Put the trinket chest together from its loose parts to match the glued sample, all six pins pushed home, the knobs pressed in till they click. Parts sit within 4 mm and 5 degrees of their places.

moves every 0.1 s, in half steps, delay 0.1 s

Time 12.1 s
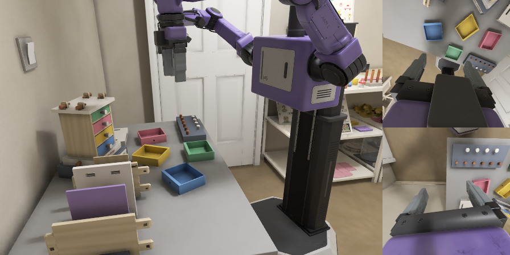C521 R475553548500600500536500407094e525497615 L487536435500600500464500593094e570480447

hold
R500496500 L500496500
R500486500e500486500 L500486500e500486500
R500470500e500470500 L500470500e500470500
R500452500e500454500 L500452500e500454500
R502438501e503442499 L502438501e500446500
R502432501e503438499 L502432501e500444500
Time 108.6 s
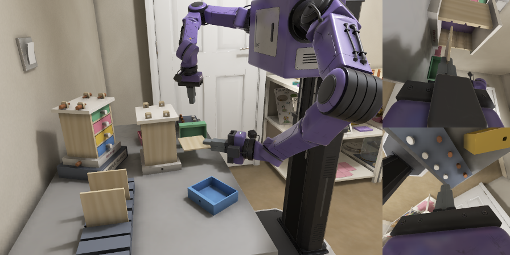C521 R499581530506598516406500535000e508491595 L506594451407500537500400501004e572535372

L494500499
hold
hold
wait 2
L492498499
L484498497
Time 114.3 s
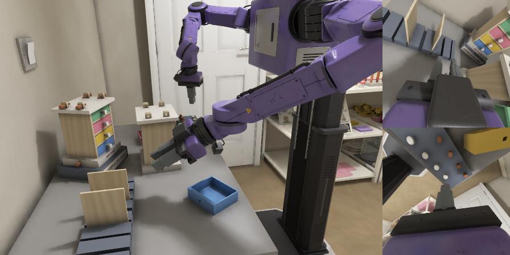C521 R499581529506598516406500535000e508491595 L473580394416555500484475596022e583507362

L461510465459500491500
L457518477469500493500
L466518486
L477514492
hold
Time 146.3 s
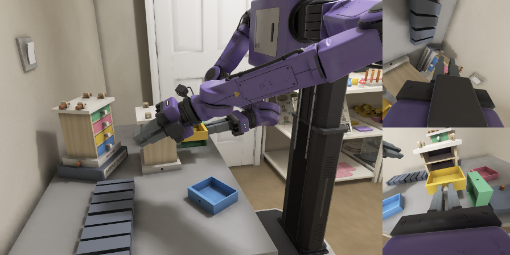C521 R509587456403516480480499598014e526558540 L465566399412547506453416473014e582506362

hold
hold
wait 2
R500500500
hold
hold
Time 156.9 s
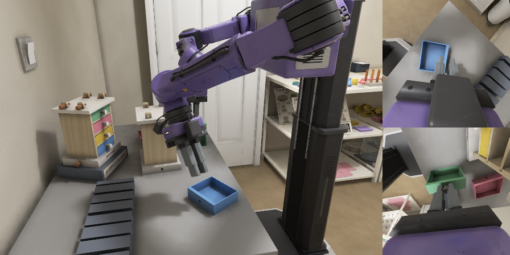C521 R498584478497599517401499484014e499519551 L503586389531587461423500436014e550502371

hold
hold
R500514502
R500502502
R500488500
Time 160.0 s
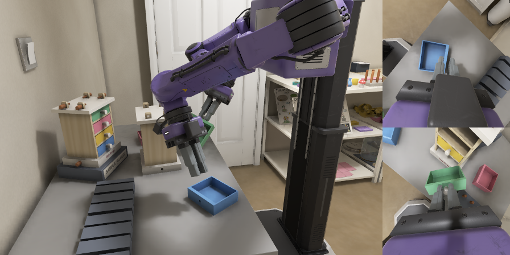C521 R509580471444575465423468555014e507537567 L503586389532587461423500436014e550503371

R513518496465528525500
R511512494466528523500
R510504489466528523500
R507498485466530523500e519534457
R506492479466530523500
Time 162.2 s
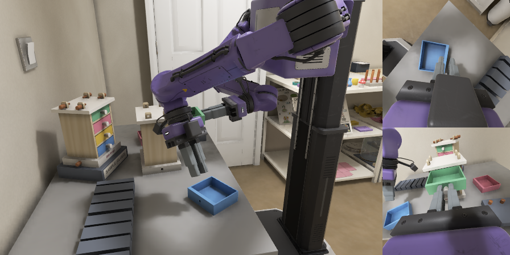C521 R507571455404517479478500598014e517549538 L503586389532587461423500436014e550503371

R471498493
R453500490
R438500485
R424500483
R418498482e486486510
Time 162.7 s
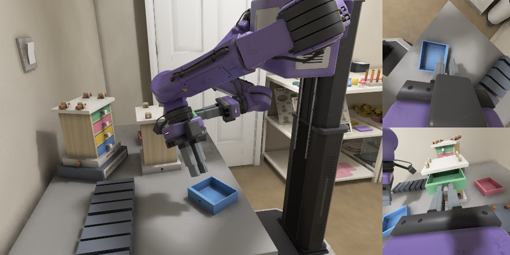C521 R498571453404517479479500598014e514546539 L503586389532587461423500436014e550503371

R422498483
R434500485
R453500490
R470500495
R486498498
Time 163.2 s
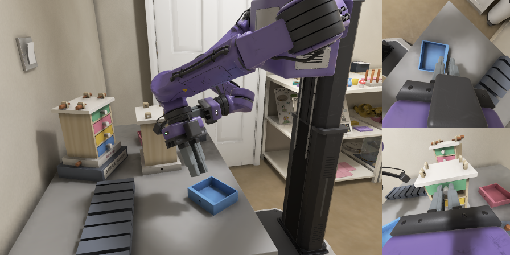C521 R485571450404517479478500598014e513544540 L503586389532587461423500436014e550502371

hold
hold
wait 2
R500500500500500500510
hold
hold
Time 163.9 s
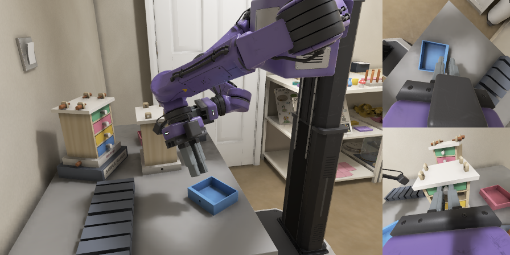C521 R483570450404517479478500598024e513544540 L503586389532587461423500436014e550502371

hold
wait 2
R525496506
R547492512501496496500
R554492517500488488500
R541498523502478478506
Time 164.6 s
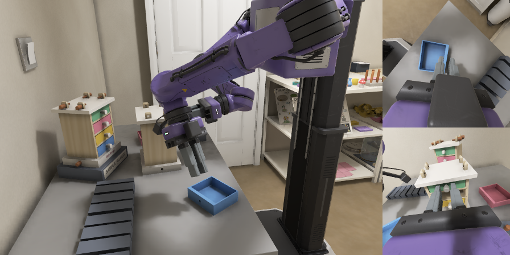C521 R489570451405519477476500597024e512544541 L503586389532587461423500436014e550502371

R518506538501472470500
R499514555502472464500
R481522574503476460500e490488632
R465526585505480458500e498484642
R450530593507486457500
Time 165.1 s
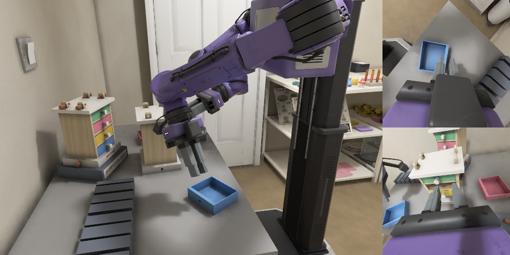C521 R489573462418542462460506592030e509542563 L503586389532587461423500436014e550502371

R437530595509490457500
R426532589514496456500
R421534582516500456500
R422536568521504457500
R428540555523506459500
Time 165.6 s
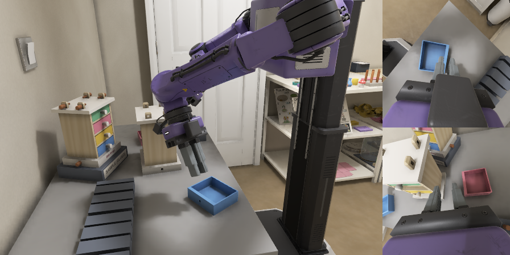C521 R475579479436568464460510591030e510534583 L503586389532587461423500436014e550503371

R434546540527508462500
R443554527528508464500
R455558515525508472500
R466558507519506481500
R481544503512504490500
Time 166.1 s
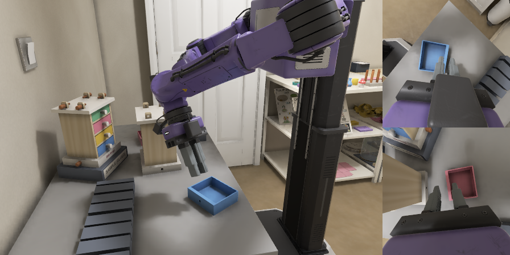C521 R463590485451585481466502594030e506531577 L503586389532587461423500436014e550503371

R492528501
hold
R500506500
hold
hold
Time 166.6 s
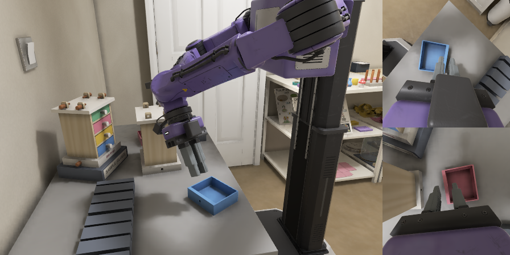C521 R462594485453587483467500594030e506532575 L503586389532587461423500436014e550503371

hold
hold
R496512499
R492524497
R490536496
R491538494e508524487
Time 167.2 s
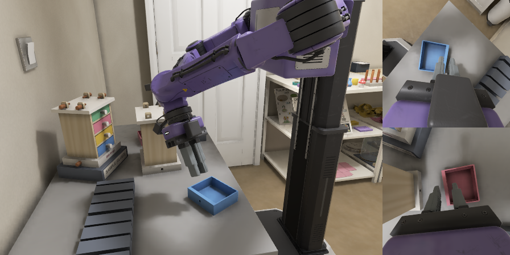C521 R461597485453587483467500594030e506533574 L503586389532587461423500436014e550503371

R491540494
R492538497
R492528499
R496520499
hold
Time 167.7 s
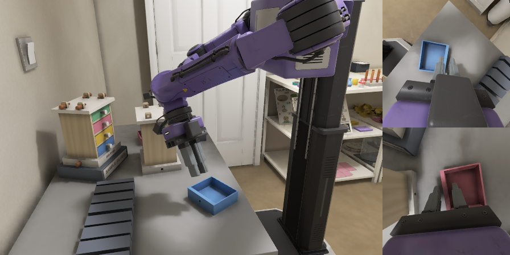C521 R459603484453587483467500594030e508537572 L503586389532587461423500436014e550503371

hold
hold
R500500500500498500470
hold
hold
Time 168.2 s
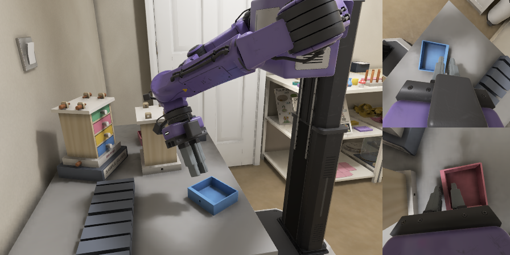C521 R459604484453587483466500594008e508537572 L503586389532587461423500436014e550503371

R500500500500500500500
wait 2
R500474500496498499500
R500450502490494498500
R502434511478488498500
R507436521468482497500
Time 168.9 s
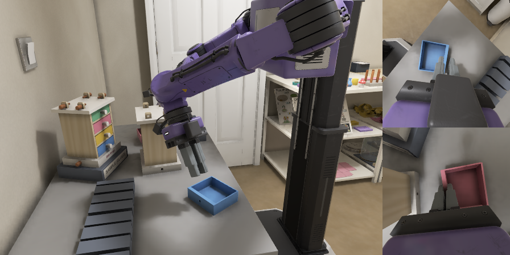C521 R459598484454586478464504593008e508535575 L503586389532587461423500436014e550503371

R510448538460478497500
R511456555454478494500
R511466569453480492500
R508470574453484488500
R504472570454488484500
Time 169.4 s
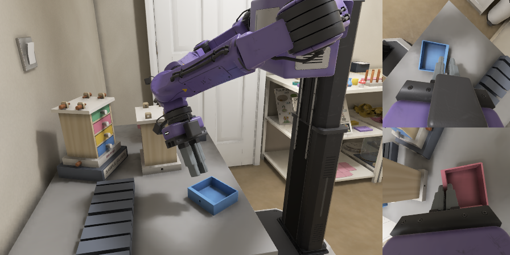C521 R462590494463577448452532582008e518533597 L503586389532587461423500436014e550503371

R500474563455490478500e553482568
R497476552456492474500
R493476543456494472500
R492478533456494472500
R494480525458494471500
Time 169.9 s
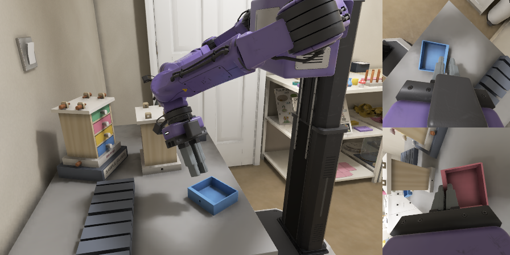C521 R461585505479562425456563565008e527531608 L503586389532587461423500436014e550503371

R495482519459492469500
R495482515459492469500
R496484511459490469500
R497488508459490469500
R497492504459490469500
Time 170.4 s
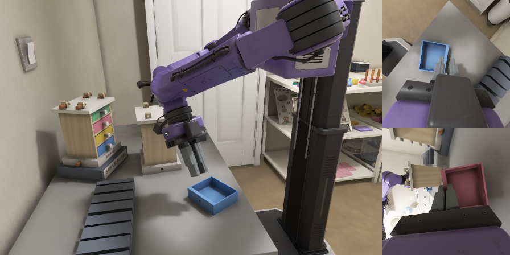C521 R460582508495542409470586541008e529536606 L503586389532587461423500436014e550503371

R498496502461490469500
R500500500461488469500
R500504500463488469500
R500508498463486467500
R500510498463488469500
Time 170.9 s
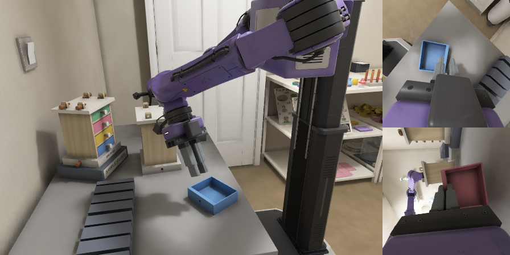C521 R460582509509515402488598514008e526544597 L503586389532587461423500436014e550503371

R500520498470490475500
R502530498479492482500
R502528498
R502520498
hold
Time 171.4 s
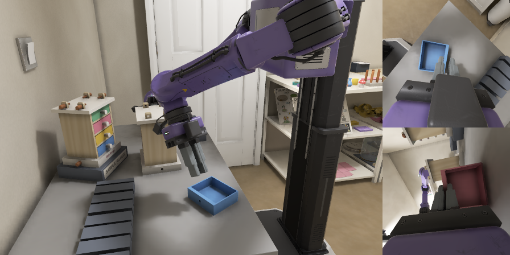C521 R460587508515499401500600499008e522548587 L503586389532587461423500436014e550503371

hold
hold
R500502500500500500516
hold
hold
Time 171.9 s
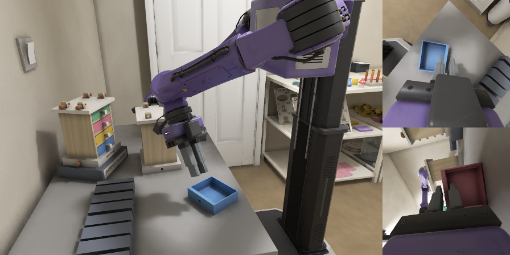C521 R460587508516499401500600499024e522548586 L503586389532587461423500436014e550503371

R500500500
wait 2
R496500526
R492500549
R490502571509504495500
R492502574518508491500
R500500563527512486500
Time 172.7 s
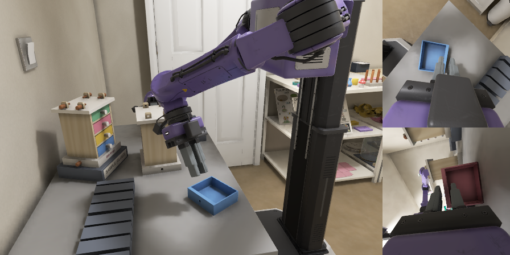C521 R459587516515501401501600501024e523546590 L503586389532587461423500436014e550503371

R508500548536516482508
R519496534540518478500
R528496525542518477500
R535492518542518479500
R543492511542518479500
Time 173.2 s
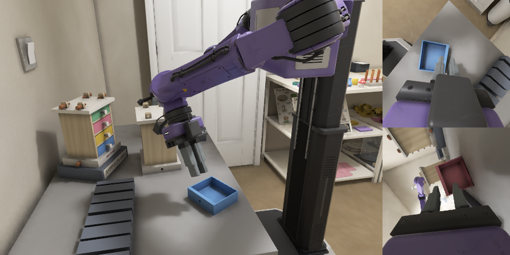C521 R461587524505525403516595525032e531537606 L503586389532587461423500436014e550503371

R548490504542520479500
R553488499542520479500
R558486494542520479500
R563486488542520479500
R568486483542520477500
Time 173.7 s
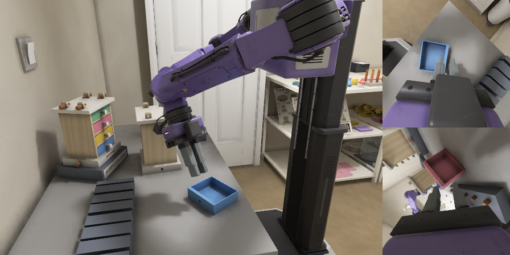C521 R471585525498552415534581549032e537524617 L503586389532587461423500436014e550503371

R571486477542520477500
R574484472542520477500e501472508
R575486466542520479500
R575488462542520479500
R572490459544520479500
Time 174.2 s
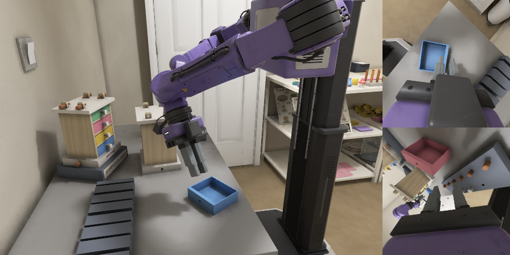C521 R486582519498575434552557563032e537518619 L503586389532587461423500436014e550503371

R566496460544520479500
R555500463546522481500
R544504469546522481500
R534508477546520481500
R524512488544518481500
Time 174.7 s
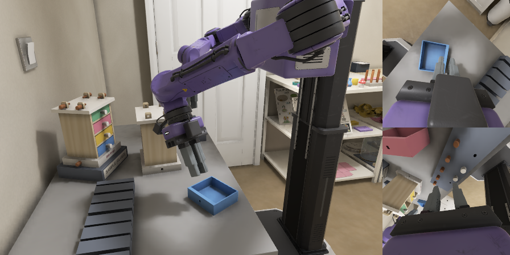C521 R498582512502592460568528568032e525521611 L503586389532587461423500436014e550503371

R517516495544518481500
R512526500537516484500
R510534504531512487500
R506532503
R504522503
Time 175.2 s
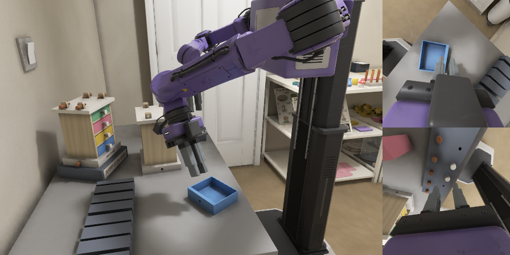C521 R502587511510598484577502564032e515523600 L503586389532587461423500436014e550503371

hold
R502504500
hold
hold
hold
R500518498e503516494
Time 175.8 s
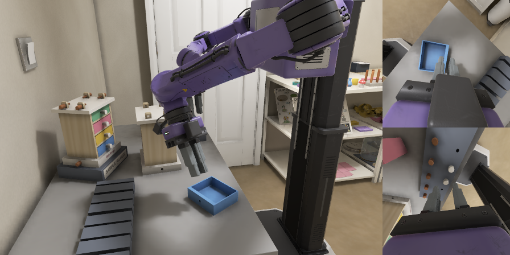C521 R502589511511598486577500564032e515523600 L503586389532587461423500436014e550503371

R503538496
R503554496
R503558496
R502544498
R502528498
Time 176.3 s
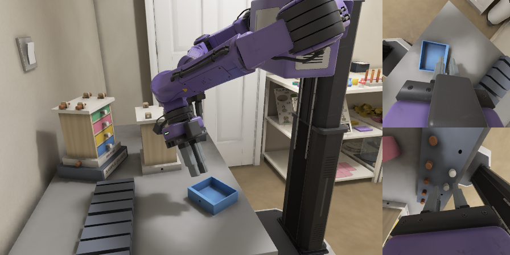C521 R502598511511598486577500564032e516528598 L503586389532587461423500436014e550503371

hold
hold
R500502500
R500502500500500500468
hold
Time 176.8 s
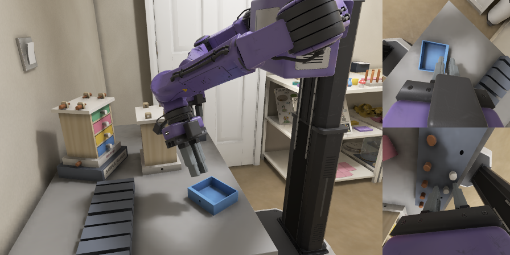C521 R502599510511598486577500564031e516529598 L503586389532587461423500436014e550503371

R500500500
hold
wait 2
R498476500
R494452501
R471426501500502500500
